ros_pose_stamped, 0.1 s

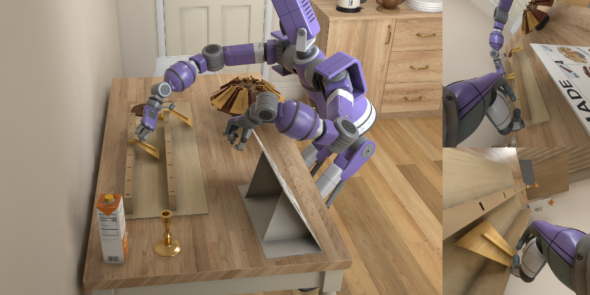R 757 -177 103, 60 -16 -78, 24 97 -1, 5, tips 17 33 107, 18 62 108, 6 44 75, -10 41 66. L 558 302 273, 39 0 -92, 0 100 0, 10, tips 18 -30 106, 18 -65 108, 6 -44 74, -10 -40 66. Base. Camera 1209 1663 1147, -35 -79 -50, -91 41 1
right_pose: {position: {x: 0.7565, y: -0.1772, z: 0.1031}, orientation: {x: 0.111, y: 0.938, z: -0.044, w: 0.327}}
right_gripper: {position: 0.0051}
right_thumb: {thumb_x: 0.0173, thumb_y: 0.0327, thumb_z: 0.1065}
right_index: {index_x: 0.0179, index_y: 0.0620, index_z: 0.1076}
right_middle: {middle_x: 0.0065, middle_y: 0.0436, middle_z: 0.0746}
right_ring: {ring_x: -0.0100, ring_y: 0.0406, ring_z: 0.0657}
left_pose: {position: {x: 0.5577, y: 0.3021, z: 0.2727}, orientation: {x: 0.000, y: 0.980, z: 0.001, w: 0.199}}
left_gripper: {position: 0.0097}
left_thumb: {thumb_x: 0.0175, thumb_y: -0.0296, thumb_z: 0.1064}
left_index: {index_x: 0.0177, index_y: -0.0647, index_z: 0.1080}
left_middle: {middle_x: 0.0064, middle_y: -0.0438, middle_z: 0.0741}
left_ring: {ring_x: -0.0099, ring_y: -0.0400, ring_z: 0.0656}
base: {forward: 0.0000, left: 0.0000, turn_left: 0.000}

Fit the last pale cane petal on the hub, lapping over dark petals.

right_pose: {position: {x: 0.7658, y: -0.1795, z: 0.0915}, orientation: {x: 0.111, y: 0.937, z: -0.045, w: 0.328}}
right_gripper: {position: 0.0041}
right_thumb: {thumb_x: 0.0172, thumb_y: 0.0341, thumb_z: 0.1066}
right_index: {index_x: 0.0177, index_y: 0.0605, index_z: 0.1076}
right_middle: {middle_x: 0.0065, middle_y: 0.0435, middle_z: 0.0746}
right_ring: {ring_x: -0.0099, ring_y: 0.0406, ring_z: 0.0658}
left_pose: {position: {x: 0.5581, y: 0.3020, z: 0.2724}, orientation: {x: 0.000, y: 0.980, z: 0.001, w: 0.198}}
left_thumb: {thumb_x: 0.0176, thumb_y: -0.0294, thumb_z: 0.1064}
left_index: {index_x: 0.0177, index_y: -0.0647, index_z: 0.1079}
left_middle: {middle_x: 0.0064, middle_y: -0.0438, middle_z: 0.0742}
left_ring: {ring_x: -0.0099, ring_y: -0.0400, ring_z: 0.0657}
base: {forward: -0.0001, left: 0.0000, turn_left: 0.000}
